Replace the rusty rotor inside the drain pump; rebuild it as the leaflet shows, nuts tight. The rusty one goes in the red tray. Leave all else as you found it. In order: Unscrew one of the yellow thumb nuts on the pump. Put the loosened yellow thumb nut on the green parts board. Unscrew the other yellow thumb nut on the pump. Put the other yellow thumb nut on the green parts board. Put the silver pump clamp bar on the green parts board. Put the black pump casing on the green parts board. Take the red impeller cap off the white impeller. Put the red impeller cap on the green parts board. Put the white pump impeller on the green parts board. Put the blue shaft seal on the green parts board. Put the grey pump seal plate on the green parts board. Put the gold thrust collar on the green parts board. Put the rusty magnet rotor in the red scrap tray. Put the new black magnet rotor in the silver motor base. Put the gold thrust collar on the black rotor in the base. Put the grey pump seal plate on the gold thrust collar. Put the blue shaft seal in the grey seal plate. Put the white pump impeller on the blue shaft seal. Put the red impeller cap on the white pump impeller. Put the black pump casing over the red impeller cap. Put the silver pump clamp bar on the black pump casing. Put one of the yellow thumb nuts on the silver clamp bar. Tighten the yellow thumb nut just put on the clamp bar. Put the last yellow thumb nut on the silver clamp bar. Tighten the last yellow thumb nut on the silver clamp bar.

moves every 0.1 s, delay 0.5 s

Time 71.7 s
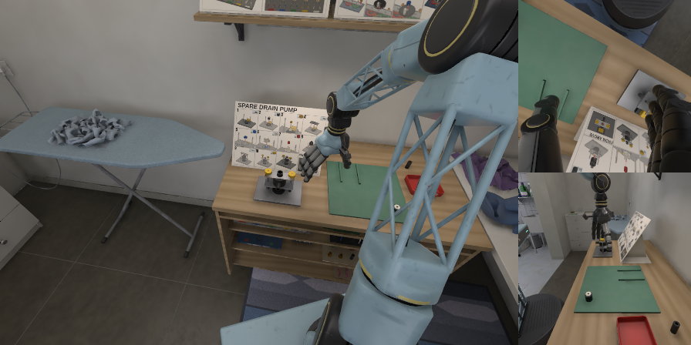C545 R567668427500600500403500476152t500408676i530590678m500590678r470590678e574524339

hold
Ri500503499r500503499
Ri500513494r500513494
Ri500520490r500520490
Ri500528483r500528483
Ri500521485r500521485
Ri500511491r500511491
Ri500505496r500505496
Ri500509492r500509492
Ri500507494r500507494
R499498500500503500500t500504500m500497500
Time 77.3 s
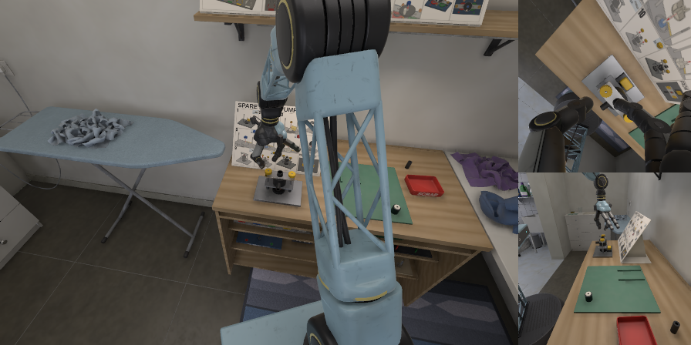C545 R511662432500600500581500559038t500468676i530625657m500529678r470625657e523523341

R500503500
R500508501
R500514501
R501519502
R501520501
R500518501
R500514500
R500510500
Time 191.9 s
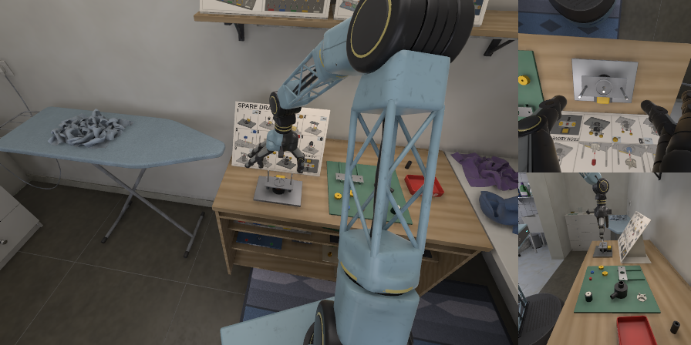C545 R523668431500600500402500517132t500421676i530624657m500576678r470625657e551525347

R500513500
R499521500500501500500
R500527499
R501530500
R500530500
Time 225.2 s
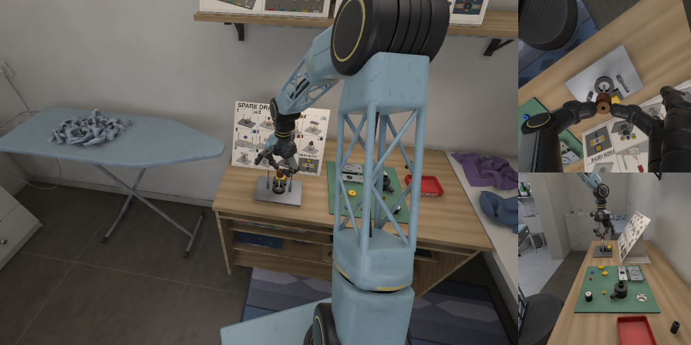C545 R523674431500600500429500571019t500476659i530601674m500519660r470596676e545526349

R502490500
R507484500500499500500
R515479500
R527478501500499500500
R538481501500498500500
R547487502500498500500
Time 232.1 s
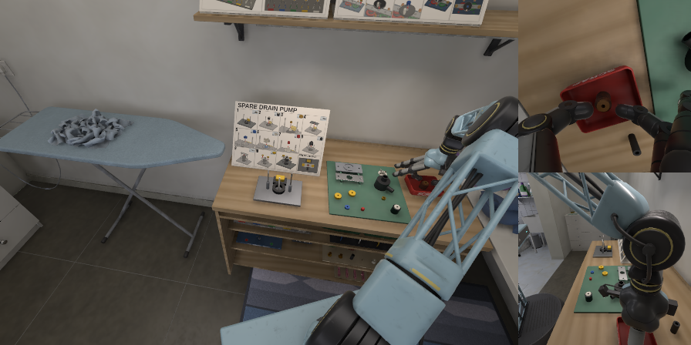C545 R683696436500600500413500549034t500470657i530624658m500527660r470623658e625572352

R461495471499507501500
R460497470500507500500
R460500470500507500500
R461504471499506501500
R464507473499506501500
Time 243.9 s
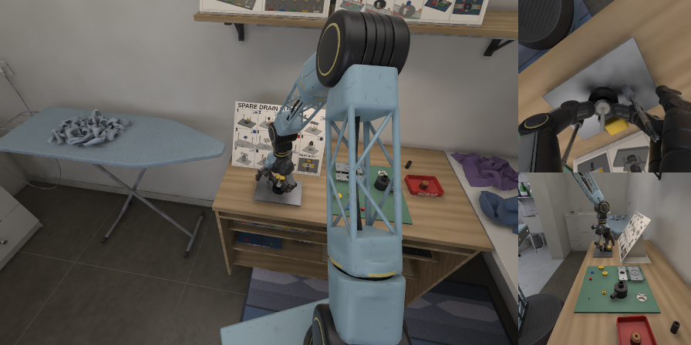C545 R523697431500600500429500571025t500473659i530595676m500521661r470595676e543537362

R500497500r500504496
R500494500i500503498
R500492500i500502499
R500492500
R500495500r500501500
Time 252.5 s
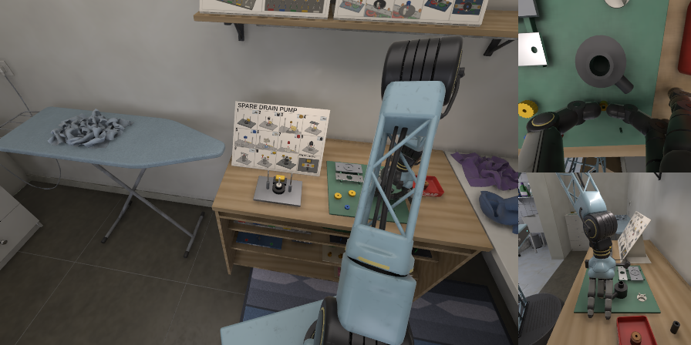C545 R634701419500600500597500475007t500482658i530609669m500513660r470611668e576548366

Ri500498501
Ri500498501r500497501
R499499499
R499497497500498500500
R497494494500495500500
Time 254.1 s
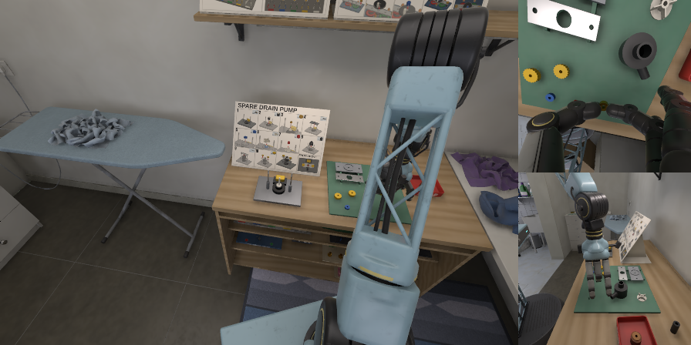C545 R623688414501600500600499508007t500482658i530598675m500513660r470597675e569534355

R472492504500482500500
R471493504500481500500
R472494504500482501500
R472494504500482501500
R472494506499482500500
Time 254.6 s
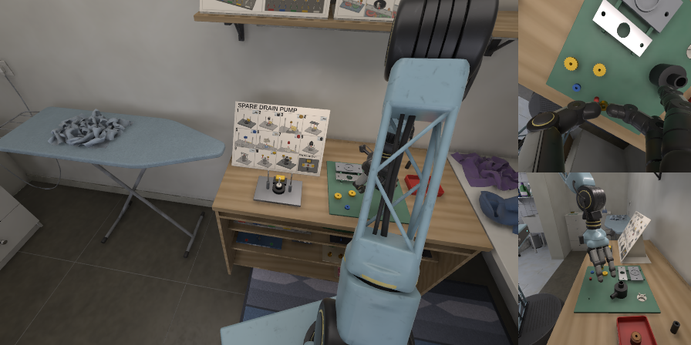C545 R608683414500600500591500541007t500482658i530598675m500513660r470597675e564528349

R472494506500482500500
R472494505500482501500
R472494505500482501500
R472495506500482500500
R472495506500482500500
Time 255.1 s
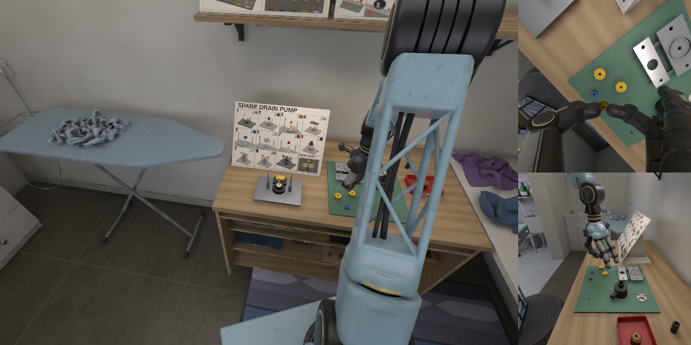C545 R593679416500600500572500569007t500482658i530598675m500513660r470597675e560525345

R472494506500481500500
R472494506500482500500
R471495506500482501500
R472495506500482501500
R472495506500482500500
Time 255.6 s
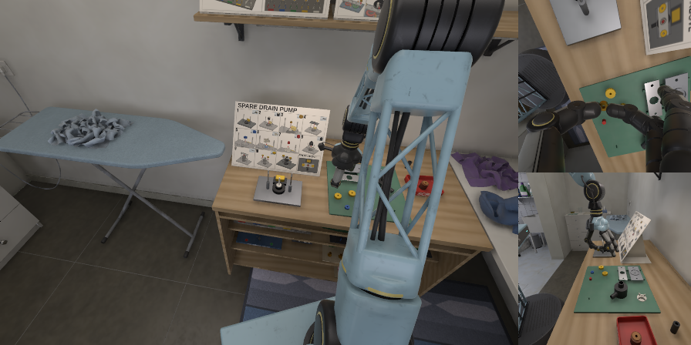C545 R579676419500600500548500588007t500482658i530598675m500513660r470597675e556523343

R471495506500482500500
R471496506500482500500
R472496506500482501500
R471496506500481501500
R470496506500481500500
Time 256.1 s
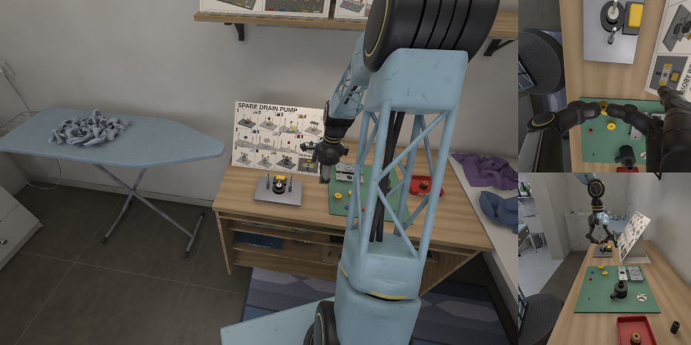C545 R564673422500600500515500599007t500482658i530598675m500513660r470597675e553522342

R470497507500482500500
R470497507500482500500
R471497506500482500500
R470498506500482500500
R471500506500482501500
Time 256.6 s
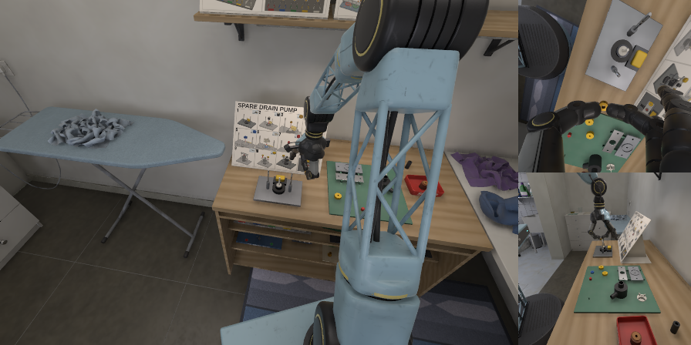C545 R547671426500600500477500597007t500482658i530598675m500513660r470597675e550522342

R476505505500483501500
R483511504500485500500
R490518502500491500500
R496523501
R500522500
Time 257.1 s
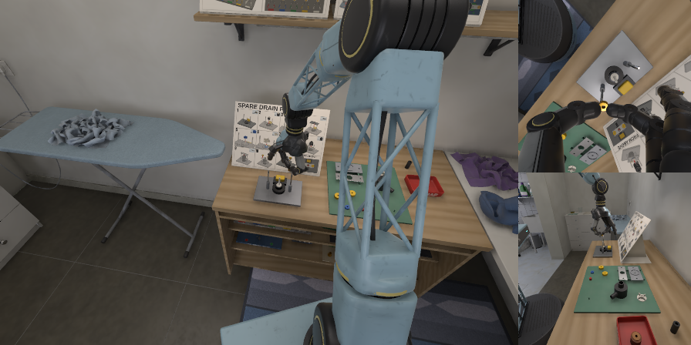C545 R531669429500600500446500584007t500482658i530598675m500513660r470597675e546523345

R501516500
R500508499
hold
hold
hold
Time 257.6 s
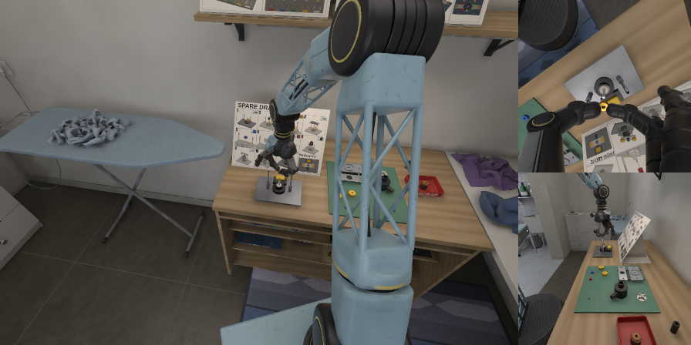C545 R523677431500600499429501571007t500482658i530598675m500513660r470597675e545528351

R501501500
R501502500
R501503500
R501503500
R500503500
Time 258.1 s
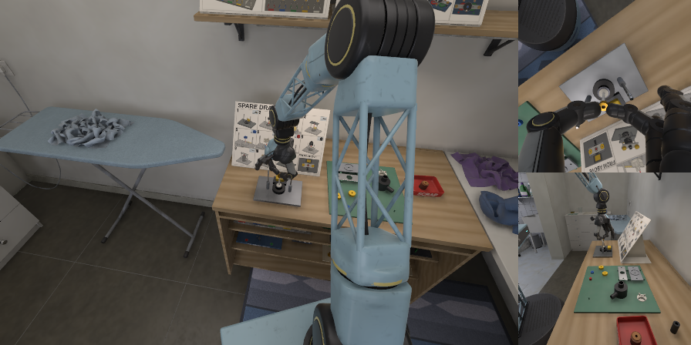C545 R523681431500600500429500571007t500482658i530598675m500513660r470597675e544529353

R500504500
R500504500
R500503500
hold
hold
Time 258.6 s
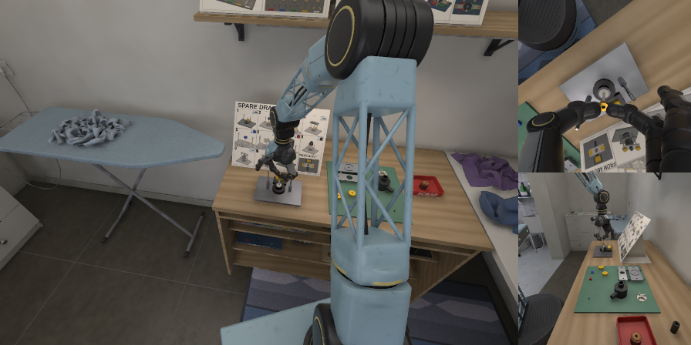C545 R523682431500600500430500571007t500482658i530598675m500513660r470597675e544530354

hold
R500507500
R500514500
R500519500
R501519500
R500516500
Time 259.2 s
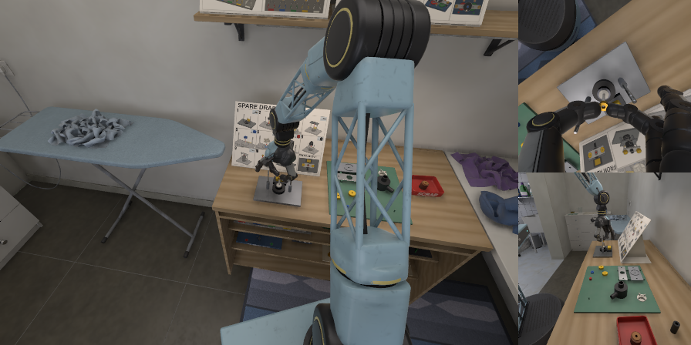C545 R523684431500600500429500571007t500482658i530598675m500513660r470597675e544531355

R500511500
R500505499
hold
hold
R500499500t500503499m500495498
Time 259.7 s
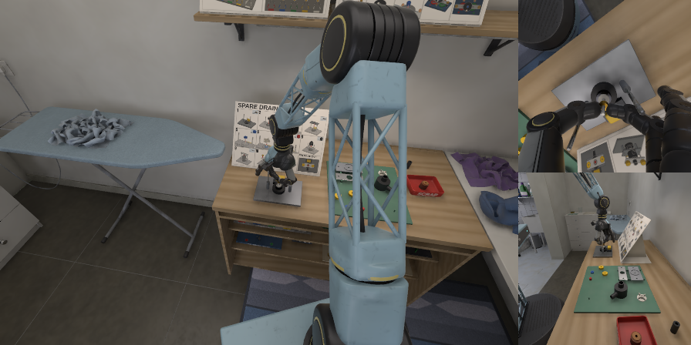C545 R523691431500600499430500571007t500482658i530598675m500513660r470597675e544534359

R500498500t500501499m500498499
Rt500499500m500501500
R500498500
R500493500t500498500m500502500
R500486500t500497500i500508496m500504500r500508496
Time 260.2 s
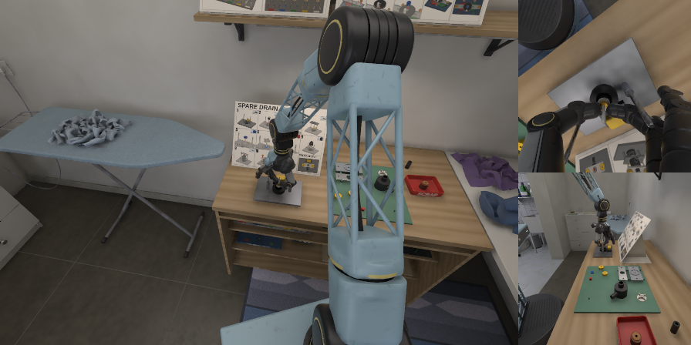C545 R523694431500600500430500571007t500482658i530598675m500513660r470597675e543536360

R500476500t500494500i500517490m500507500r500517490
R500469500t500492500i500516490m500509500r500520488
R500465500t500490501i500514490m500511500r500517488
R501467499500501500500t500489500i500512491m500512500r500511491
R502475494500506500500t500488501i500509492m500512500r500507494
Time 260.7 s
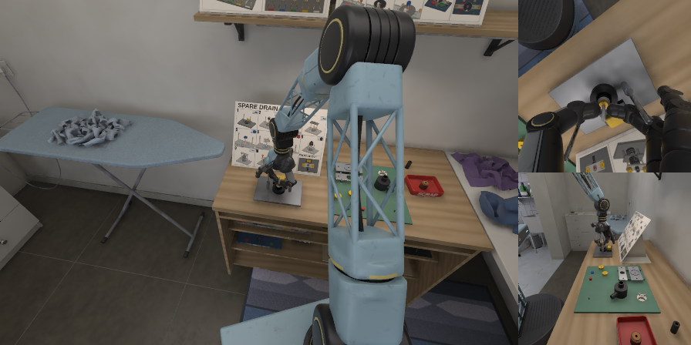C545 R523692431500600500430500571009t500481658i530598675m500514660r470597675e544535359

R504485488500511500500t500488506i500506495m500512505
R511491486499515500500t500488511m500511510
R519494489499518500500t500488515m500507512r500501499
R525496494500519500500t500488512m500507511
R527498498500519500500t500488507m500511508
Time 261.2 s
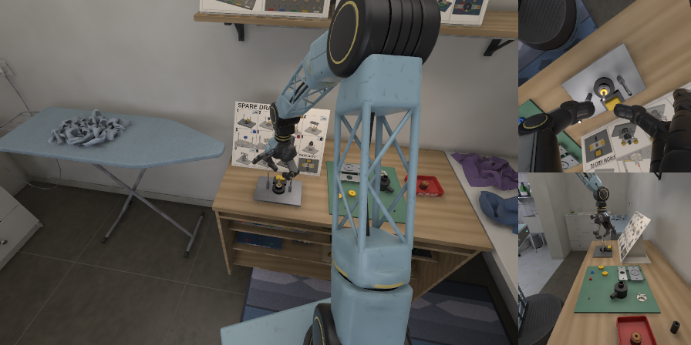C545 R523676431500600500430500571032t500471659i530618662m500527660r470620661e545527350

R527499500500519500500t500489503m500513505
R528500501499519500500t500489500m500513502
R528500503499519499500t500489499m500512500
R527501504500519499500t500489499m500511500
R527502504500519500500t500489499m500511500
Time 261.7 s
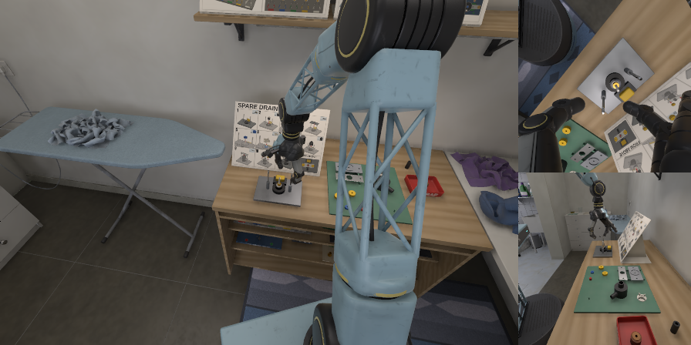C545 R531671426500600500453500588067t500452673i530625657m500543673r470624657e545522343

R528501505500519500500t500488500m500511500
R528501506500519500500t500489500m500512500
R527502505500519499500m500508500e508504504
R526503505500519499500e507504505
R527503506500519500500
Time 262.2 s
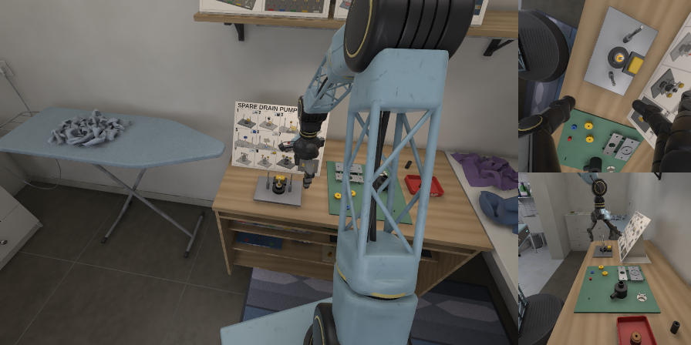C545 R545671426500600500487500599103t500435676i530625657m500562678r470624657e547522343

R527503507500518500500t500499500
R527503507501518500500
R526502508501519499500
R525503508500519499500
R524504509500519500500
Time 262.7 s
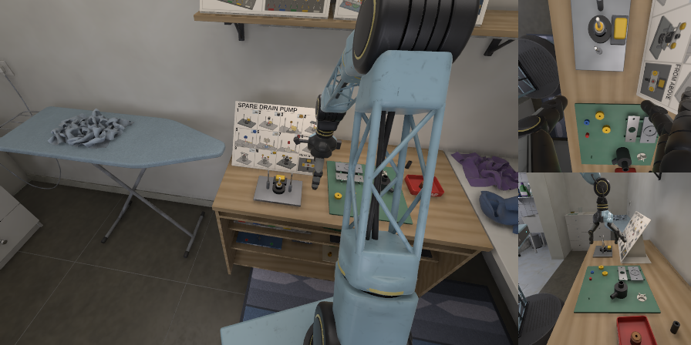C545 R560672429500600500523500597130t500422676i530625657m500576678r470624657e551524346

R525505509500519500500
R525505509500519500500
R525505511500519499500
R524506512500519499500
R523507512501518500500
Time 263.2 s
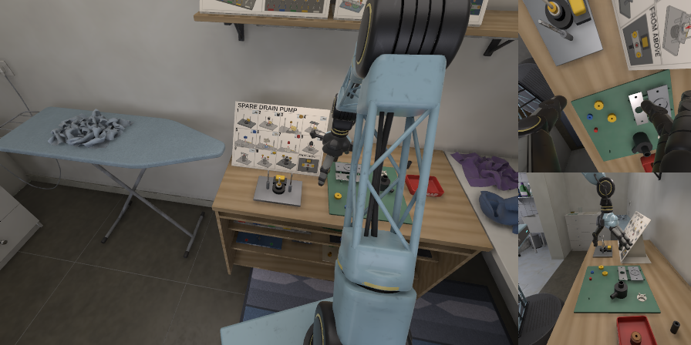C545 R574674433500600500555500583132t500421676i530625657m500576678r470624657e553527350

R522507513501519500500
R522508514500519499500
R521510516500519499500
R520511518501519500500
R520511519501519500500
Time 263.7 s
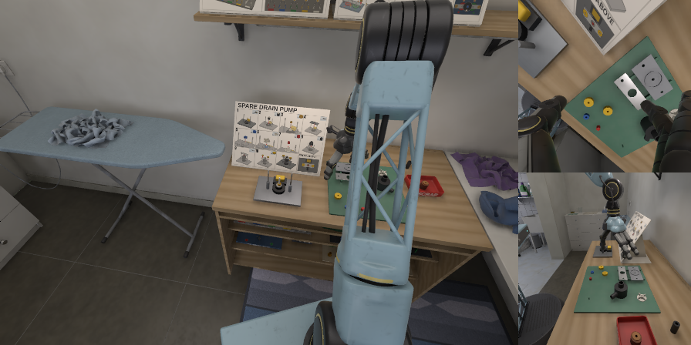C545 R587677439500600499581501558132t500421676i530625657m500576678r470624657e555533357

R518512521500518499500
R516514523500518499500
R513515525501518500500
R510514522501516500500
R506512519501512499500
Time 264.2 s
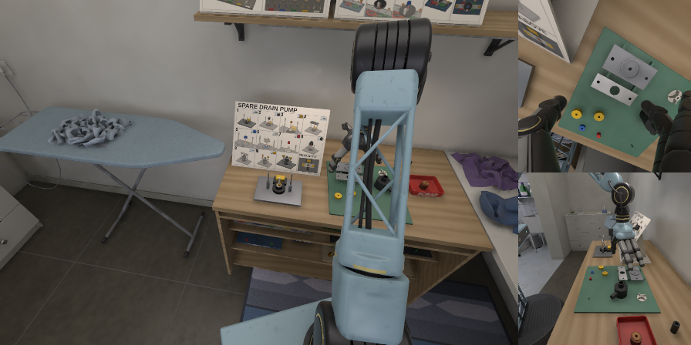C545 R599681447500600500597501526132t500421676i530625657m500576678r470624657e558542365

R503508513501508499500
R502505508500505500500
hold
hold
hold
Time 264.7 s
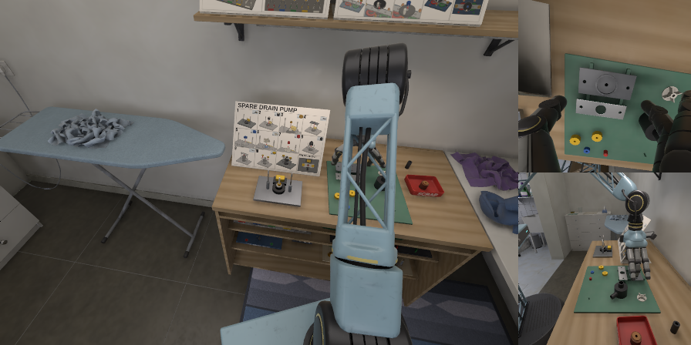C545 R607689459499600500600501493132t500421676i530625657m500576678r470624657e559555376

R500500500
R500501500
R500506500
R500511500
R500516501
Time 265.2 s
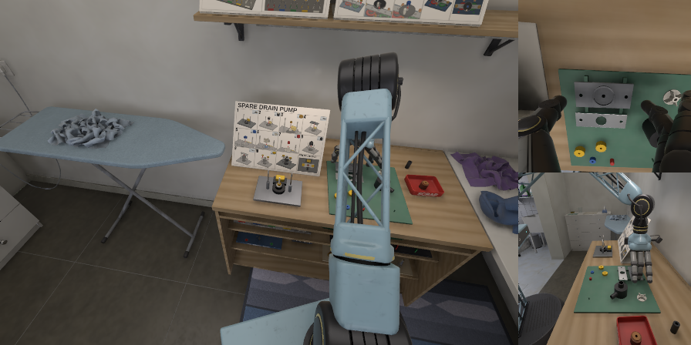C545 R608691463500600499599500484132t500421676i530625657m500576678r470624657e559560379

R499517500
R499514500
R500510500
hold
hold
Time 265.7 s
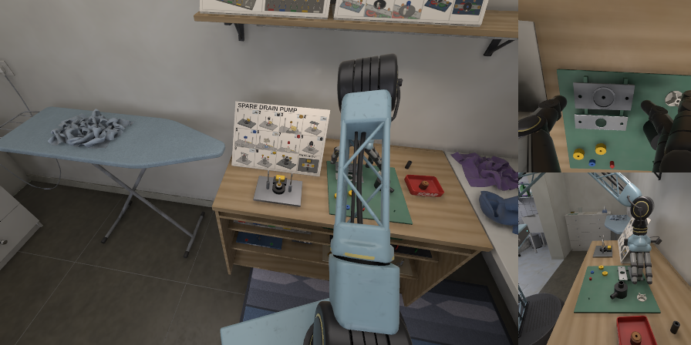C545 R608693463500600500599500484132t500421676i530625657m500576678r470624657e559561380

hold
Rt500504500m500497500
Rt500508500m500493500
Rt500511500m500490500
Rt500500501m500497500
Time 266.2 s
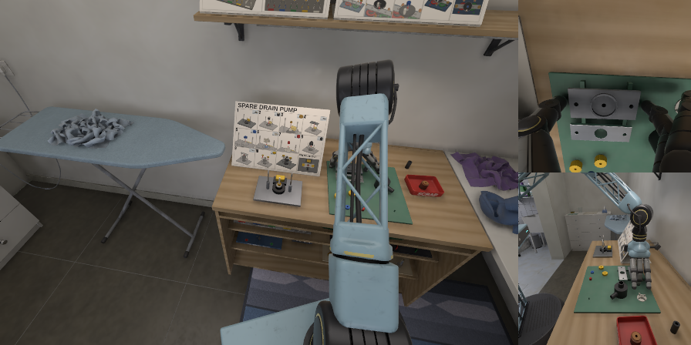C545 R608700463500600500599500484132t500421676i530625657m500576678r470624657e560564382

Rt500504501i500498502m500490502r500497503
Rt500509501i500494505m500482502r500494505
Rt500516501i500492507m500474501r500493506
Ri500492506r500492506
Rt500515500i500492506m500474500r500492506
Ri500492506r500492506
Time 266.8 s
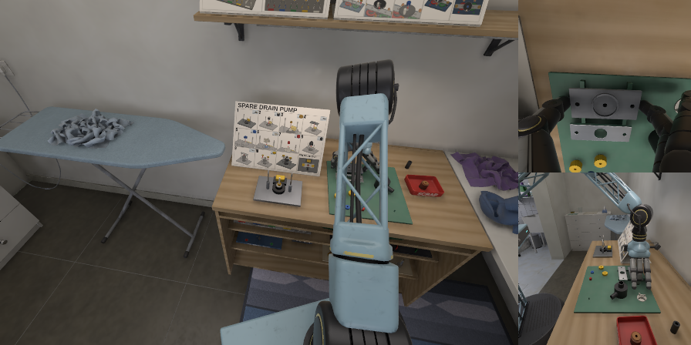C545 R608700463500600500599500484119t500429676i530625657m500570678r470624657e560564382

R500499500i500492505r500492505
R500496500i500492505r500492505
R500492500t500515501r500492505
R500487500i500494504r500492505
R500486500i500494503r500492504
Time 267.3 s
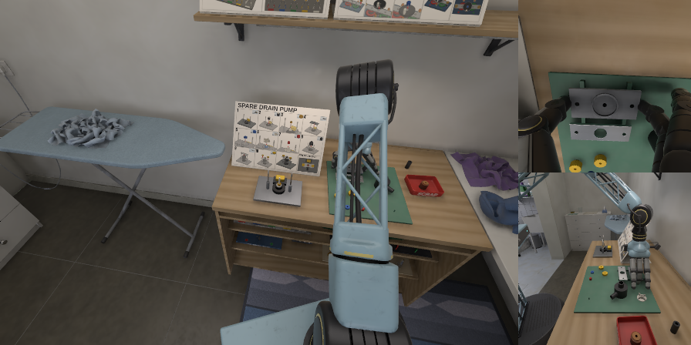C545 R608700463500600500599500484114t500430677i530614665m500568678r470615664e560564382

R500488500i500496502r500493503
R500491500
Ri500497501r500497502
hold
hold
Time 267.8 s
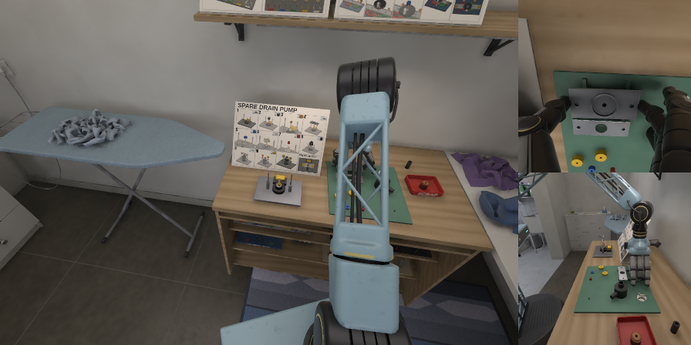C545 R608696463500600500599500484114t500430676i530603673m500567678r470602673e560563381

Ri500497501m500476500
R500499498500499500500
R499498496500497500500
R499497493500496500500
R498496490500495500500
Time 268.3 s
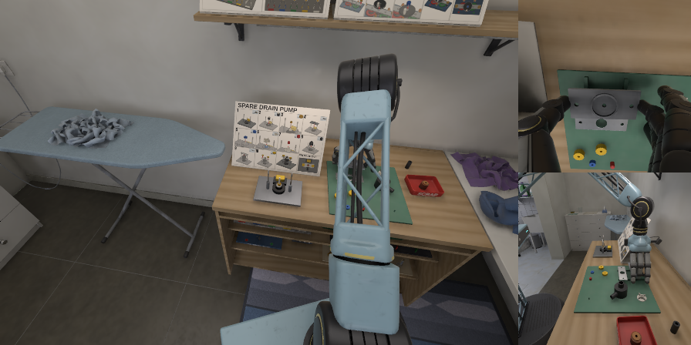C545 R608693463500600500599500484114t500430676i530597675m500567678r470595676e559561380

R497494485500492500500
R495491480500487500500
R493490476500484500500
R491489476500483500500
R490489476500482500500
R489489477500481500500
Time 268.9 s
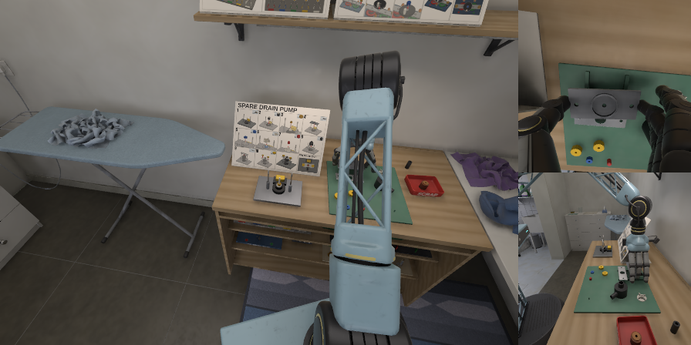C545 R607692461500600500600500490114t500430676i530595676m500567678r470595677e559558378

R489490478499482500500
R488490480499482500500
R486490482499482501500
R486490483499481501500
R486491484499481500500
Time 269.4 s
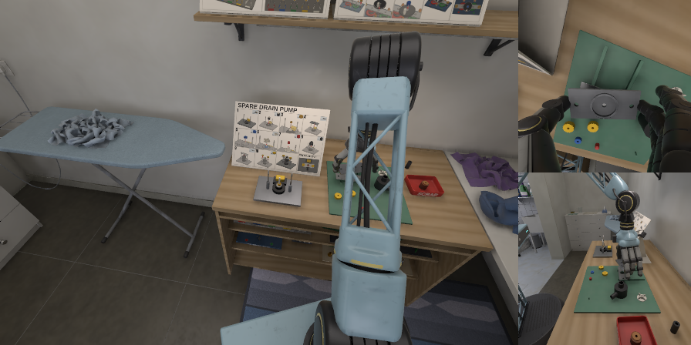C545 R603687449500600501598500519114t500430676i530595676m500567678r470595677e559546369

R485492486500482500500
R484492487500482501500
R484492488499482501500
R483492490499482500500
R481492491500482500500
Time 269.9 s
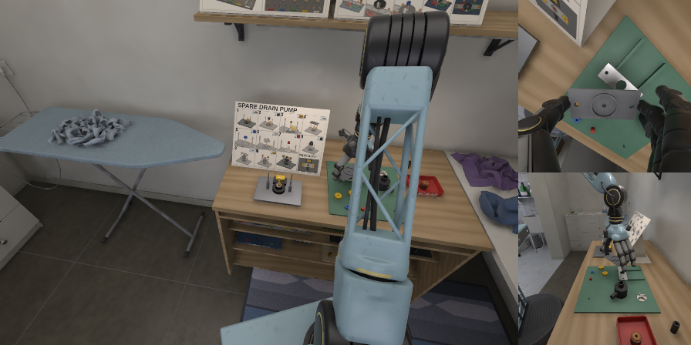C545 R596682438500600500586500552114t500430676i530595676m500567678r470595677e559536360

R481493492500482500500
R481493493499482500500
R480494494499481501500
R480493495500481501500
R481493496500482500500
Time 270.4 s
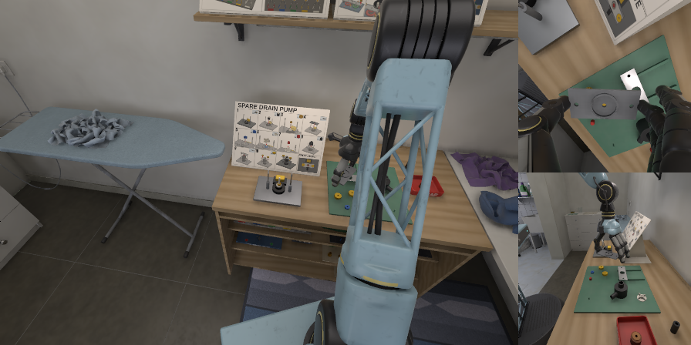C545 R588678432500600500563500578114t500430676i530595676m500567678r470595677e559530352

R479495497500482500500
R479495499499482500500
R480494499499482501500
R479495500500482501500
R479496501500482500500
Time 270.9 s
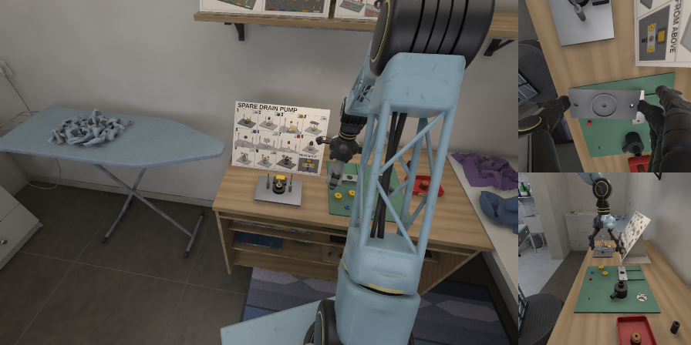C545 R578674428500600500532500595114t500430676i530595676m500567678r470595677e557525347

R478495501500482500500
R478495502500482500500
R478495502500481501500
R478496502500481501500
R478496502500482500500
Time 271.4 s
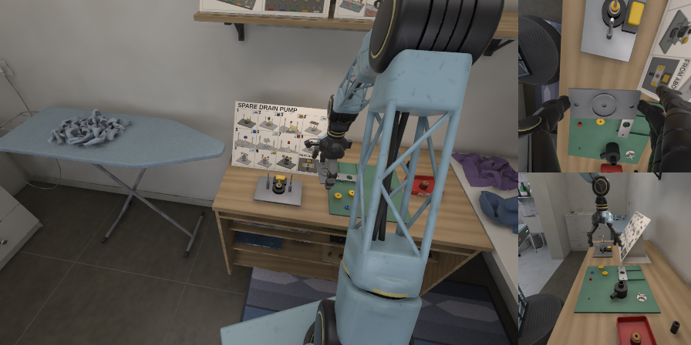C545 R566671427500600500499500600114t500430676i530595676m500567678r470595677e556523344

R478496501500482500500
R478496502500482500500
R479496502500482500500
R478496502500482501500
R478497502500481501500
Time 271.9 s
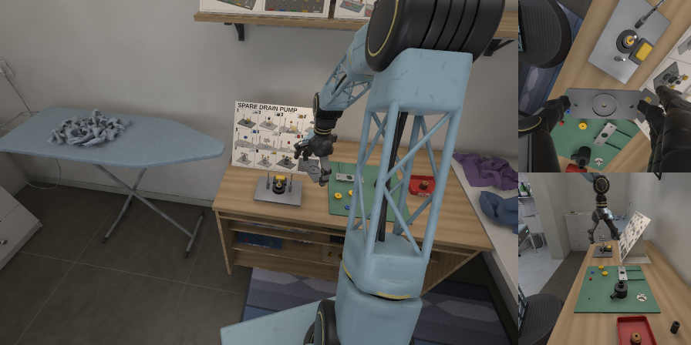C545 R555669428500600500464500593114t500430676i530595676m500567678r470595677e555522343

R479498502500481500500
R478498502500482500500
R478498502500482500500
R478498502500482501500
R479500502500482501500
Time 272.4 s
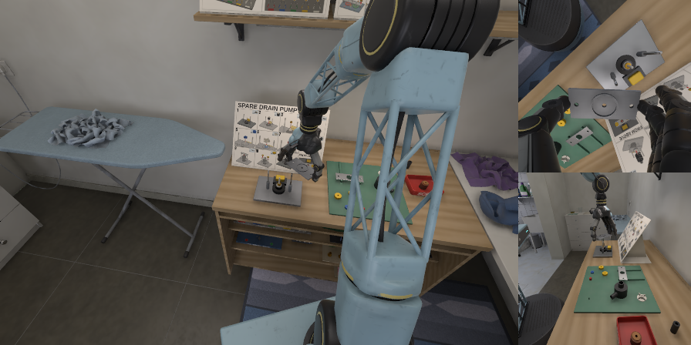C545 R543667429500600500435500576114t500430676i530595676m500567678r470595677e553522343

R480501501500482500500
R483504501501482500500
R487507501501483500500
R493511501500487500500
R497513501
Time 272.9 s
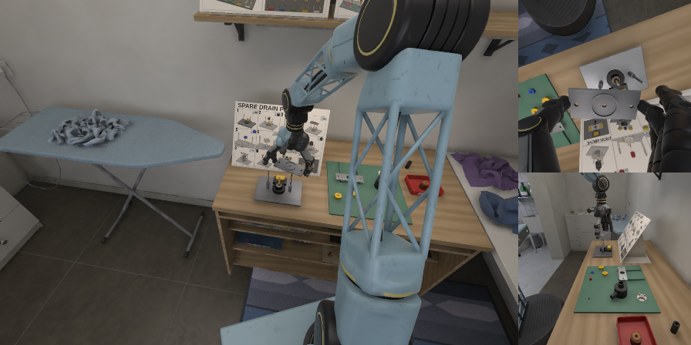C545 R531666430500600500413500549114t500430676i530595676m500567678r470595677e552523344

R499511500
hold
hold
hold
hold
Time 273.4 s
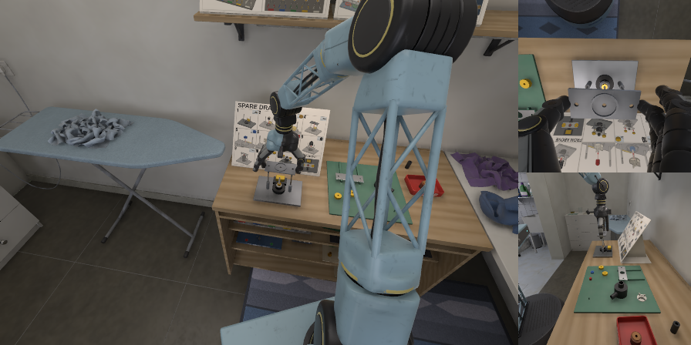C545 R523668431500600500402500522114t500430676i530595676m500567678r470595677e551525347

R501501500500499500500
R501503500
R501503500
R501503500
R500503500
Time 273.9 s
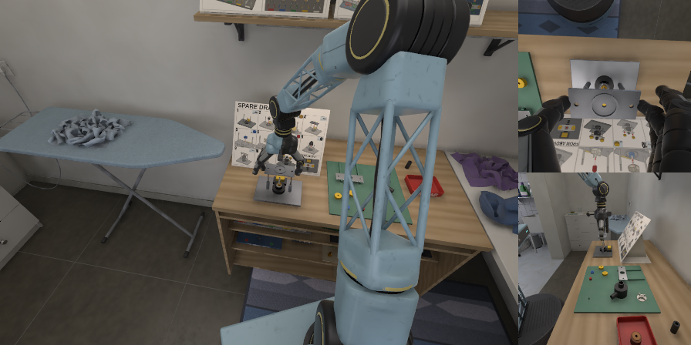C545 R523672431500600500402500519114t500430676i530595676m500567678r470595677e551526349

R500503500
R500503500
R500503500
hold
hold
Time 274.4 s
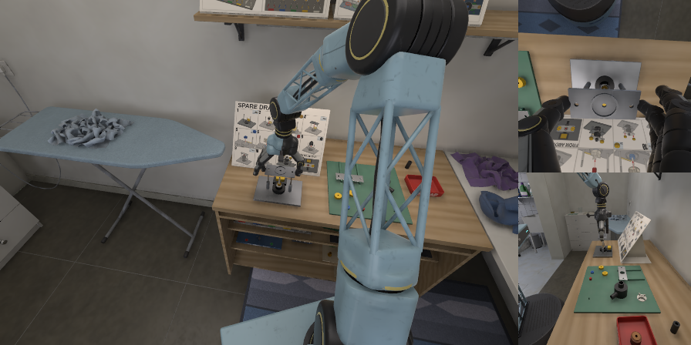C545 R523673431500600500402500518114t500430676i530595676m500567678r470595677e552527350

hold
R500503500
R500507500
R500508500
R500507499
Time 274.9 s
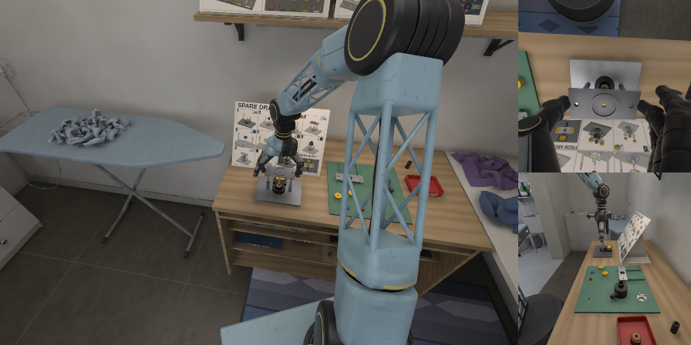C545 R523675431500600500402500518114t500430676i530595676m500567678r470595677e552528351

R500506499
R500505500
R500503500
hold
hold
hold
